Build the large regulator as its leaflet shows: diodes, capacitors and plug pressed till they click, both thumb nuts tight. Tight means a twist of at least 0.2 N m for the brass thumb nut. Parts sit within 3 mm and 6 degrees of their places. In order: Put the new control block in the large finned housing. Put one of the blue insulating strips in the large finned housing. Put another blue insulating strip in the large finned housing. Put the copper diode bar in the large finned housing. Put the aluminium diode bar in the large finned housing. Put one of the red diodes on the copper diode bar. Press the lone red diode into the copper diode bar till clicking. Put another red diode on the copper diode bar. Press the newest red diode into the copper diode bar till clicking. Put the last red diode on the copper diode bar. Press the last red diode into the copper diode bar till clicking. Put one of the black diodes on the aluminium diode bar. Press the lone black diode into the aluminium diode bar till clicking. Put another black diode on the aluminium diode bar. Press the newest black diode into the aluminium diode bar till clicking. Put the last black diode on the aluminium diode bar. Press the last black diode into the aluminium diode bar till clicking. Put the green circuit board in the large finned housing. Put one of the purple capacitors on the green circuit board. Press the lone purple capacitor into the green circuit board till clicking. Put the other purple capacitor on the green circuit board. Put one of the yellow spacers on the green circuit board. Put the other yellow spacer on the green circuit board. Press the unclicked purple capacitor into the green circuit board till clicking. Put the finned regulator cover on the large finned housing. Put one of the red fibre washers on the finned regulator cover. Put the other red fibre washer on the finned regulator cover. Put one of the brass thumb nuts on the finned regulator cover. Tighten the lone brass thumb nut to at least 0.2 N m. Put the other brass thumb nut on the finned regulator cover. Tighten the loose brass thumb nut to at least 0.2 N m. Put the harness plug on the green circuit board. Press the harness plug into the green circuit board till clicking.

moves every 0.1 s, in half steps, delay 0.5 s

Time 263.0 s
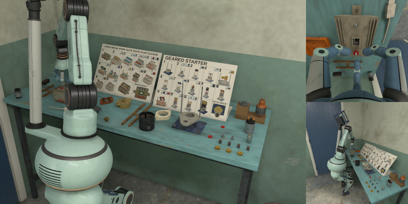C526 R375666652494600504419497441032t500476632i520512633m480512633e417555589

R575468487502510499500
R608486483502514499500
R623492481502516499500
R625494479502516499500
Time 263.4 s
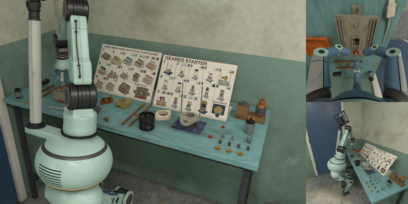C526 R376666652494600504419497441032t500476632i520512633m480512633e417555589

R626494478501516497500
R626494478501516497500
R626494478501516497500
R627494480501516497500
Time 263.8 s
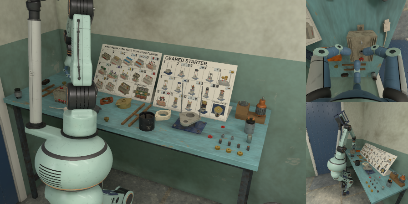C526 R391661650494600505415498447032t500476632i520512633m480512633e425551580

R625494479501516497500
R627494480502518496500
R627494480502518496500
R627494480501516497500
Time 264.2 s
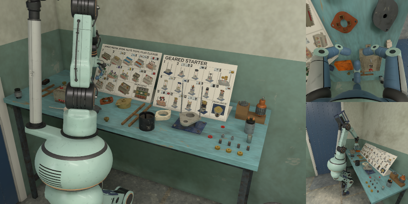C526 R418659645495600507410498457032t500476632i520512633m480512633e431548570

R625494479502516499500
R627496480502516499500
R626496478501516497500
R627494480502516496500
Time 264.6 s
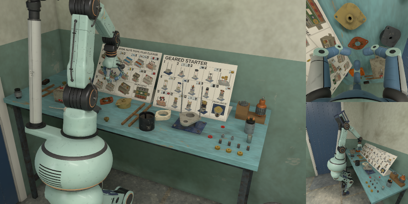C526 R449658641496599509404499471032t500476632i520512633m480512633e432547566

R627494480503518498500
R626496478502518499500
R629496479501516497500
R629496479502516499500
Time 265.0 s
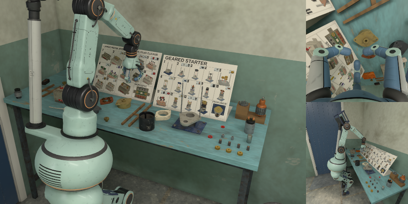C526 R476656637497599511402499482032t500476632i520512633m480512633e436548569

R624500475502516499500
R618506469502516499500
R612512464503516498500
R612518456503518498500
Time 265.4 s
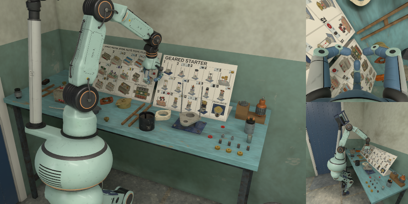C526 R503655633498599513400499495032t500476632i520512633m480512633e445552574

R605524449501518502500
R600530441500518504500
R594538435500518504500
R589544428498518504500
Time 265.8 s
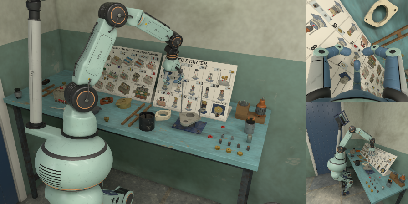C526 R526655628499599515400499505032t500476632i520512633m480512633e459558579

R586550423498518504500
R582552421498518504500
R582554417499518506500
R580554418500518504500
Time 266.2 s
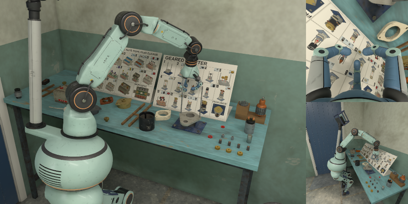C526 R552660616499599516402496520032t500476632i520512633m480512633e475567579

R581554419499518503500
R576554423498518504500
R562556437498514504500
R545556455498510501500
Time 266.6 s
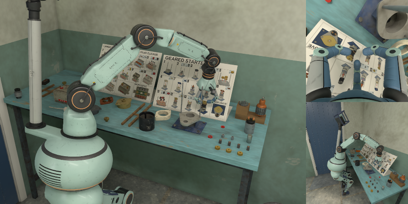C526 R571671599497599515406492533032t500476632i520512633m480512633e491579574

R522534479
hold
hold
hold
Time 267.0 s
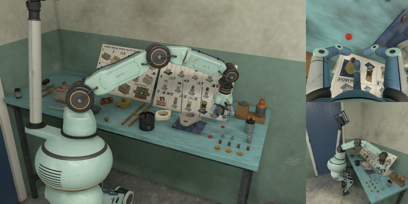C526 R587681584495599515411489543032t500476632i520512633m480512633e507598565

hold
hold
R499510506
R498522511501500502500
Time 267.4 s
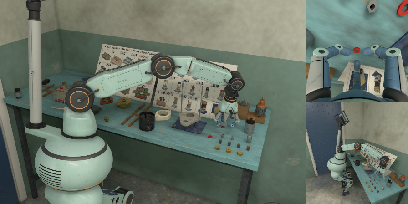C526 R593689578495599514413488547032t500476632i520512633m480512633e512609562

R498528508
R499524503t500506500i495497500m504497500
R500514500
Rm504497500
Rt500503501i495497500m505498500
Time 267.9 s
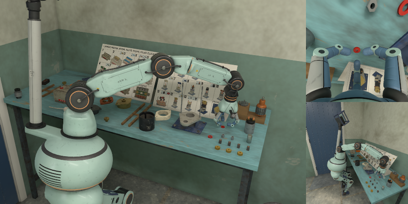C526 R593689578495599514413489547032t500476632i520512633m480512633e512608562

Rt500502501i495497500m505498500
Rt500502501i495497500m505498500
Rt500503501i495497500m504497500
Rt500499500i499500499m501499499
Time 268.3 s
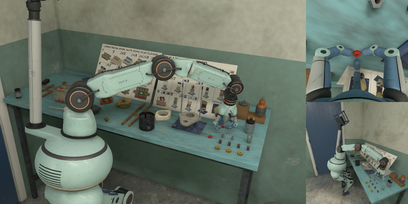C526 R592694580494599515413488547027t500479632i519511633m481511633e512611563

Rt500501499i497498497m503498497
Rt500502497i495497495m505497495
Ri495497497
Rt500502499
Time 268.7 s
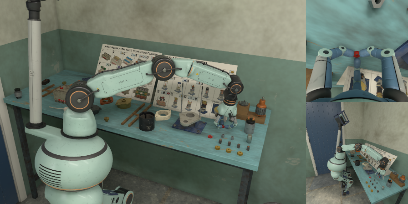C526 R592694580494599515413488547015t500484632i512507633m487508633e512611563

Ri496498498m505497497
hold
hold
R500494500
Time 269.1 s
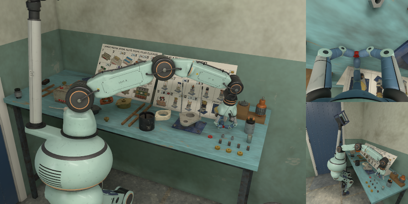C526 R592694580494599515413488547014t500484632i512507632m487507633e512611563

R500486500
R499480498
R498478494
R491470479
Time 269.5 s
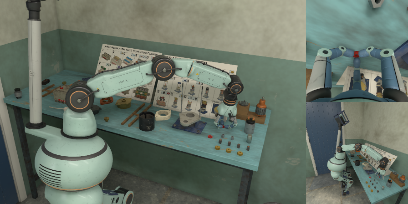C526 R592694580494599515413488547014t500484632i512506632m487507633e512611563

R480460461
R469448441
R465440427
R462438422
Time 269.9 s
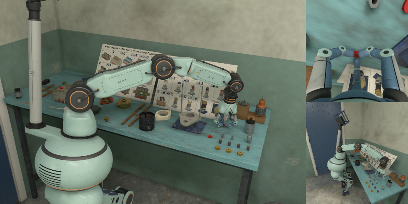C526 R592691579494599515413488547014t500483632i512506633m487507633e512609563

R464442428
R478464455
R492488484
hold
